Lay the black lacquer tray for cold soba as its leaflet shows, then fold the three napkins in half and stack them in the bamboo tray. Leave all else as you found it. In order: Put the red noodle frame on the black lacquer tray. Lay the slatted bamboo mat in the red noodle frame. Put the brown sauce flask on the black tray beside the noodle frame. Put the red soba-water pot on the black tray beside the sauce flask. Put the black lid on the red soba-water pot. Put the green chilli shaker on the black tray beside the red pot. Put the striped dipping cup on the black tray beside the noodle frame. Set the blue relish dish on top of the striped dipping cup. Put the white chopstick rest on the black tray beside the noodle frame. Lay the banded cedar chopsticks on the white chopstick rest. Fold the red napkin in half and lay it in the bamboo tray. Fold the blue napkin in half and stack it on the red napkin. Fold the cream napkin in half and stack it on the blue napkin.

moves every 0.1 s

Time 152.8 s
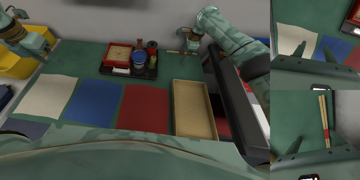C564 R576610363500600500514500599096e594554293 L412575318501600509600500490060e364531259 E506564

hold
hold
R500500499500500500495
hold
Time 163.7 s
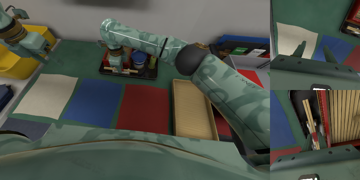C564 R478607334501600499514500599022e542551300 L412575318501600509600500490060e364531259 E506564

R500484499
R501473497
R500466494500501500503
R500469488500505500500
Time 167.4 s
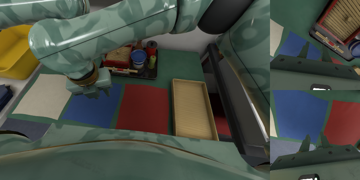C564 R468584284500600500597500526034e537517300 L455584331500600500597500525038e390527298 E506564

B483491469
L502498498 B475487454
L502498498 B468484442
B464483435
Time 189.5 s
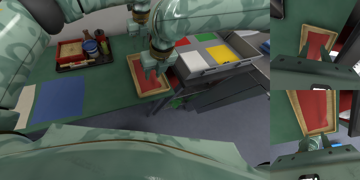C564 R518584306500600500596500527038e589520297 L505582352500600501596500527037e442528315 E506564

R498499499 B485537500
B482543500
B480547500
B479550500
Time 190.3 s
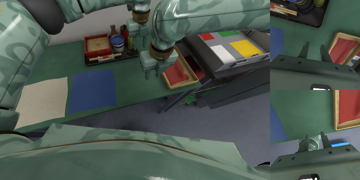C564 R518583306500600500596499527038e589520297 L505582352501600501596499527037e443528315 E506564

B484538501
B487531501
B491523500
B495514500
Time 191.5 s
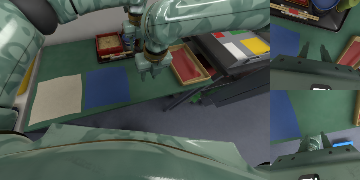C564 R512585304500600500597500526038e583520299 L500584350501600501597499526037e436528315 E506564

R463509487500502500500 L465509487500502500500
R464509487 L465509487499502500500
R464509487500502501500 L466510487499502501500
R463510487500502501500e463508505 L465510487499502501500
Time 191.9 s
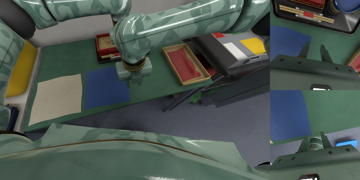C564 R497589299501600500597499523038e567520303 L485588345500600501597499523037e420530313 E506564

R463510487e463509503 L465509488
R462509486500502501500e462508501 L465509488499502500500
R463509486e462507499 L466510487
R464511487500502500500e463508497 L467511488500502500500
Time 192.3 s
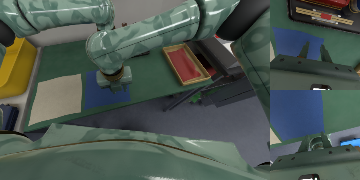C564 R480593293500600500598500521038e550524303 L470592340501600500598499521037e405533308 E506564

R467515489 L469515489
R471519490 L473520490
R477523492 L479523492499500501500
R484524495 L485523494
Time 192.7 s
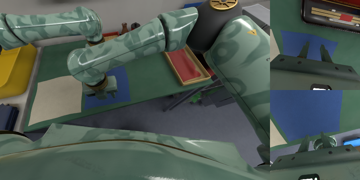C564 R468602289501600500598499520038e537529301 L458600336500600500598500519037e395538302 E506564

R490518497 L491517496
R494511498 L494510498
L497504499
R500501499
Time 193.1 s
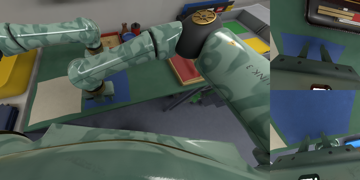C564 R465607288501600500598499520038e533533300 L455606335500600500598500519037e393541300 E506564

R500500499500501501500
hold
R500499500500500500500
hold
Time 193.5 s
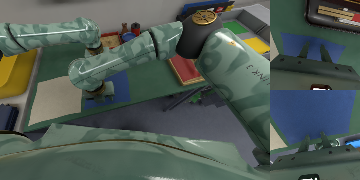C564 R465607288500600500598500519038e534533300 L455606335500600500598500520037e393541300 E506564

hold
R501501499 L501501499
R501502499 L501502500
R501502499 L500502500
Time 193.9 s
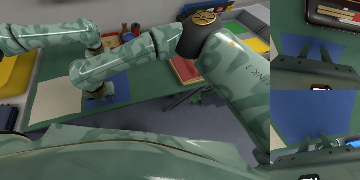C564 R465608288500600500598500519038e534534300 L456606335500600500598500519037e393541300 E506564

R500502500 L500502499
R500502500 L500503499
R500502500 L500503500
R500502499 L500502500
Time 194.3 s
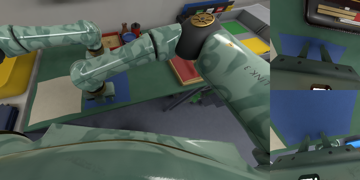C564 R465609288500600500598500519038e534534300 L456608335500600500598500519037e393542300 E506564

R500502499 L500502499
R500502499 L500503499
R500502500 L500503500
R500502500 L500502500
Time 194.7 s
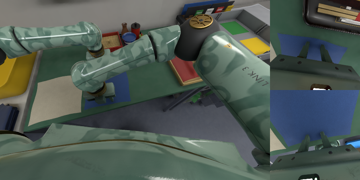C564 R465610288500600500598500519038e533535300 L456609335500600500598500519037e393542300 E506564

R500502500 L500503500
R500502500
R500503500 L500502500
hold
hold
R500502500
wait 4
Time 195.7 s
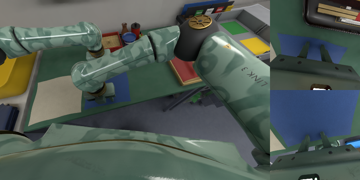C564 R465610288501600500598499519038e533535300 L456609336500600500598500519037e393542300 E506564

R500502500500500501496 L500503500500500500497
L500502500
L500502499500500500497
R500502500500500500500
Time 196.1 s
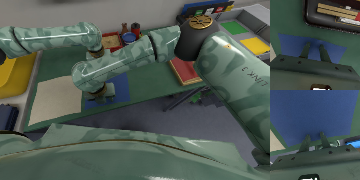C564 R465610288500600500598500519034e533535300 L456609335500600501598500519032e393542300 E506564

R500502500500500500496 L499502499499500500497
hold
L500503500
hold
R499502500500500501495 L499502500500500500496
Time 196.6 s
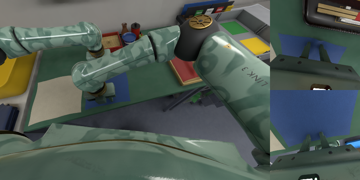C564 R465610288501600500598499519031e533535300 L456609336500600500598500519030e393542300 E506564

hold
hold
R499502499500500500500 L500503499
R499502499500500500496 L500503499500500500496
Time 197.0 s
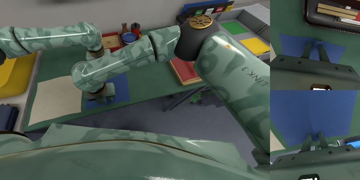C564 R465610288500600500598500519026e533535300 L456609336500600501598500519026e393542300 E506564

hold
L499502500
hold
R499502500500500501495 L499503500499500500495
hold
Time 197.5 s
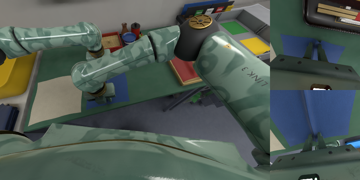C564 R465610288500600500598500519018e533535300 L456609336500600501598500519018e393542300 E506564

hold
L500502499
R500502500500500500496 L500502499500500500496
hold
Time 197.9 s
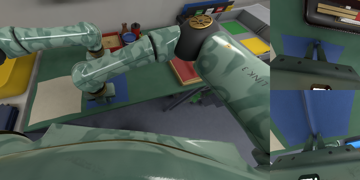C564 R465610288500600500598500519015e533535300 L456609335500600501598500519015e393542300 E506564

R499502500500500500497 L499503500500500500497
hold
R499502500500500501497 L499503500499500500497
hold
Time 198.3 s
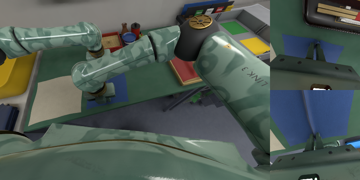C564 R465610288500600500598500519009e533535300 L456609336500600500598500519009e393542300 E506564

R500502500500500500497 L500502500500500500497
hold
R499502499500500500495 L500503500500500500495
hold
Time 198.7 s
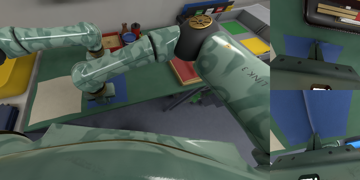C564 R465610288500600501598499519002e533535300 L456609336500600501598500519002e393542300 E506564

L500502499
hold
hold
hold
L500503500
hold
L500502500
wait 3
R500498500 L500499500
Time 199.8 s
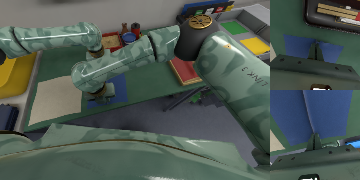C564 R465610288501600500598499520002e533535300 L456609335500600501598500519002e393542300 E506564

R500494500 L500494500
R500486499 L500487500
R500480499 L500481499
R500479499 L500479499
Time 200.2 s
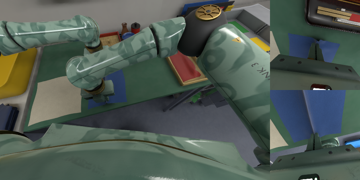C564 R465604288500600500598500520002e534531300 L456603335500600501598499519002e393540300 E506564

R500478500 L501479500
R501478500 L501479500
R501478499 L501479499
R502479500 L501479500
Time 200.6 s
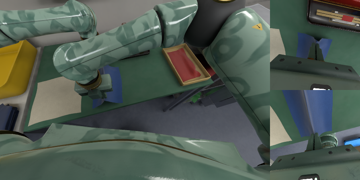C564 R465594288500600500598500519002e535525300 L456594335500600501598500519002e392535300 E506564

R503480501 L501480500499499500500
R505480501500499500500 L502480501
R508480502500497500500 L504480501500498500500
R510482502499497500500 L506480501500497500500
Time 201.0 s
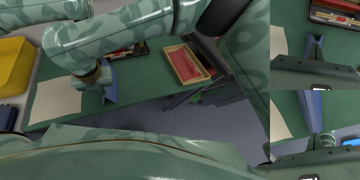C564 R468586289500600500598500522002e538519300 L457585336500600500598500521002e393530300 E506564

R511483502499497500500 L507481502500496500500
R511484503500497500500 L506482502500496500500
R510486503500497500500 L505485501500496500500
R507491501 L504490501
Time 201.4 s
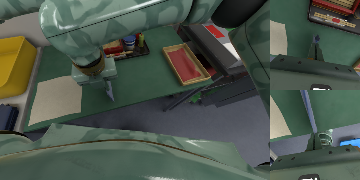C564 R472580290499600500597501526002e543515300 L459578336500600500596500527002e395525302 E506564

R504495501500499500500 L503494501
L501497500500499500500
R501499500
hold
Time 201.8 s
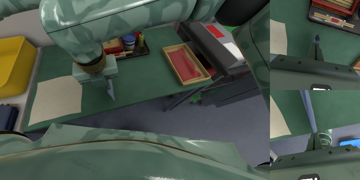C564 R473579291499600500596501526002e544514300 L460577337500600500596500528002e396524302 E506564

hold
hold
hold
R499500499
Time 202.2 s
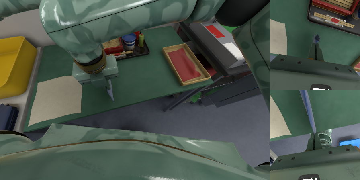C564 R473579291499600500596501526002e544514300 L460577337500600500596500528002e396524302 E506564

L499500500
hold
hold
hold
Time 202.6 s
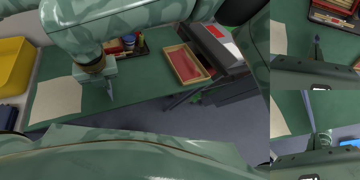C564 R473579291499600500596501526002e544514300 L460577337500600500596500528002e396524302 E506564

hold
B502495500
B506486500
B510476500
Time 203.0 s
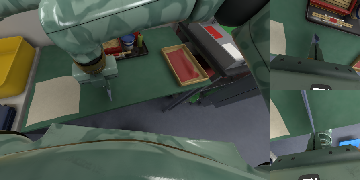C564 R473579291500600500596500526002e543514300 L460577337501600500596499528002e395524302 E506564

B514468500
L502499500500500501500 B517461500
B519455500
B520451500
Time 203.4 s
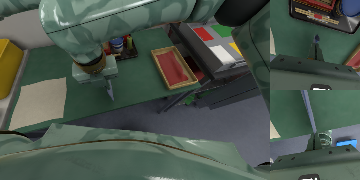C564 R473579291499600500596501526002e542514299 L460577337500600500596500527002e394524301 E506564

B522449500
B522448500
B521449500
B520453500
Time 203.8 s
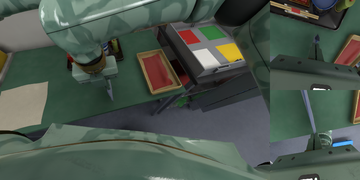C564 R472579291499600500596501526002e541514299 L460577337500600500596500527002e393523301 E506564

B518459500
B515465501
B512472500
B508481500
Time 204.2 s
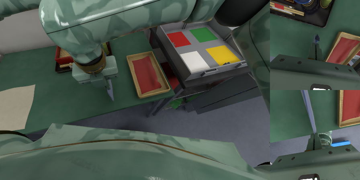C564 R472579291499600500596501526002e543514300 L460577337500600500596500527002e395523301 E506564

B504491500
hold
hold
hold
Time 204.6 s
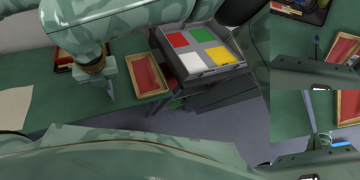C564 R473579291499600500596501526002e544514300 L460577337500600500596500527002e396524302 E506564

hold
hold
hold
hold
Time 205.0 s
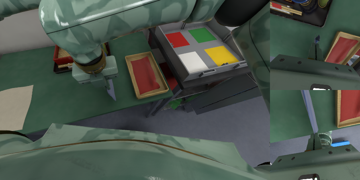C564 R473579291499600500596501526002e544514300 L460577337500600500596500527002e396524302 E506564

hold
hold
hold
hold
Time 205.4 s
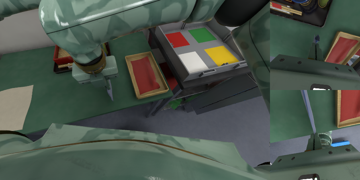C564 R473579291499600500596501526002e544514300 L460577337500600500596500527002e396523302 E506564

hold
hold
hold
hold
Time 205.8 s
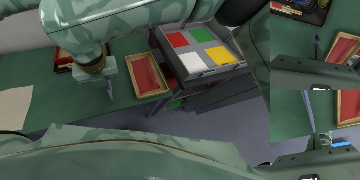C564 R473579291499600500596501526002e544514300 L460577337500600500596500527002e396523302 E506564

hold
hold
hold
hold
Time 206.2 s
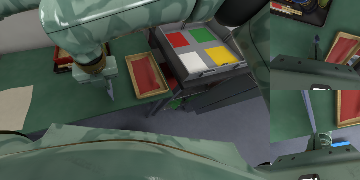C564 R473579291499600500596501526002e544514300 L460577337500600500596500527002e396524302 E506564

hold
hold
hold
hold
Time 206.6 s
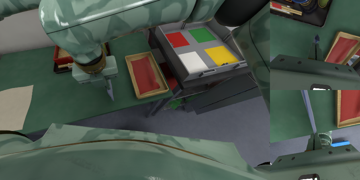C564 R473579291499600500596501526002e544514300 L460577337500600500596500527002e396524302 E506564

hold
hold
hold
R503500501 L503500501
R507500502 L507500502
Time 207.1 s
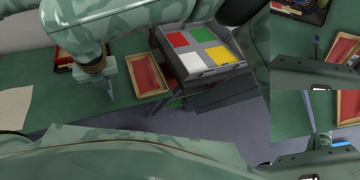C564 R473579291499600500596501526002e545514300 L460577337500600500596500528002e397524302 E506564

R512501504 L512501504
R515502506 L515501506
R517502507 L517502507
R517502508 L517502508
